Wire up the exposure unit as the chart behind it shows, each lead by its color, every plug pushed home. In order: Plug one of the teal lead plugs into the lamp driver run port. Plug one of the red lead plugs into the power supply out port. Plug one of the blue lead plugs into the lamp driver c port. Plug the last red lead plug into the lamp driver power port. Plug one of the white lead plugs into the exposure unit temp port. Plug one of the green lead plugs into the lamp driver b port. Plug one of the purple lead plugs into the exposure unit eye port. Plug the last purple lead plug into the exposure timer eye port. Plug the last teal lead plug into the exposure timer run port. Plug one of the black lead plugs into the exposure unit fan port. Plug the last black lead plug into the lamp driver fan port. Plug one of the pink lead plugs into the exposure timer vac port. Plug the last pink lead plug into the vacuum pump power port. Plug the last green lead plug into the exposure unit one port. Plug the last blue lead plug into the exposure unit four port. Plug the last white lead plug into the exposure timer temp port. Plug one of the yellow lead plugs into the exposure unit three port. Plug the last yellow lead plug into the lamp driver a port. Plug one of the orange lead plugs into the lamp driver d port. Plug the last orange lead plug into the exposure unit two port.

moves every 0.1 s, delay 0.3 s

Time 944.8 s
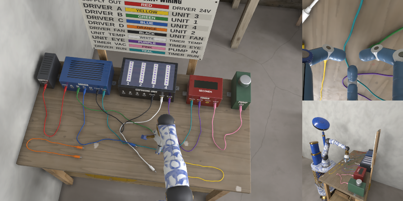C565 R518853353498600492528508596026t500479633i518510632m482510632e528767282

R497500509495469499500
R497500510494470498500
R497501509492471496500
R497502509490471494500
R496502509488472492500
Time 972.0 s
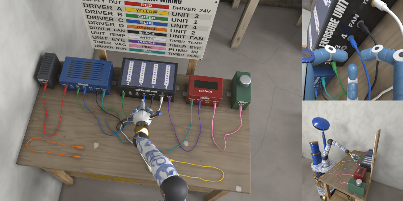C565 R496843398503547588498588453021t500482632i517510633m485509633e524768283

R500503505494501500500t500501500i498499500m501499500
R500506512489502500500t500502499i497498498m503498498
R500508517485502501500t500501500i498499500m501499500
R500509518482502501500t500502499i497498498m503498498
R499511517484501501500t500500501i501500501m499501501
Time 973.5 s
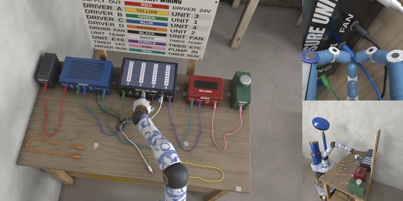C565 R496853410505574567494568427007t500489633i510506633m490506633e527778300

Rt500504496i491495492m509495492
Rt500507495i489494490m511494490
Rt500506496
Rt500505497i488494491m511495491
Rm511495492
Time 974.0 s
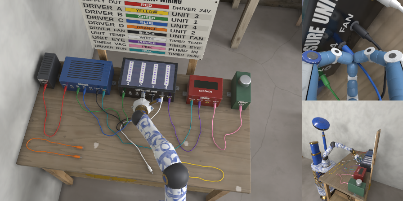C565 R496853410505574567494568427003t500493631i509504633m490505633e527778300

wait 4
R500500501
hold
hold
R501500503
R501500506
R501500508
R501500509
R502501510
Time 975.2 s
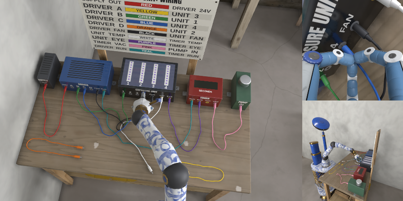C565 R496852411505574567494568426001t500495629i509505633m490505633e527778301

R502502510
R501501508
R501501507m512493491
R501501504
R500501501t500502499
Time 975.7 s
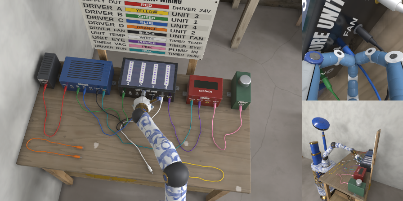C565 R496852412505574567494567426002t500496629i509507632m490506633e527780302

R500501499t500499500i492494495m508495494
R500500499t500494502i499498498m502499497
R500500498t500490503i504502500m497502500
R500499497i505503500m496503500
R500497495t500492503i505503501m496503501
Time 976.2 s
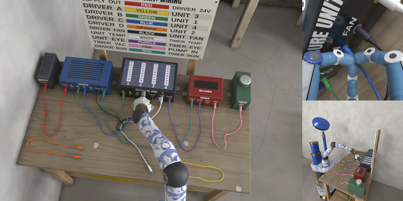C565 R496853412505574568494568427002t500494629i509505632m490505633e527779301

R499494493t500497501
R499489489t500496500i503502500m497502500
R499484485t500498500
R498479481
R498477480
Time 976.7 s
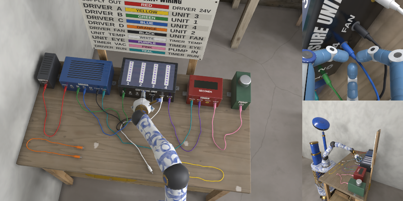C565 R496850408505573568494568427016t500484633i514508633m486508633e527776298

R499485487
hold
R499501500
hold
R500500498499501500500t500498500i502501500m498501500
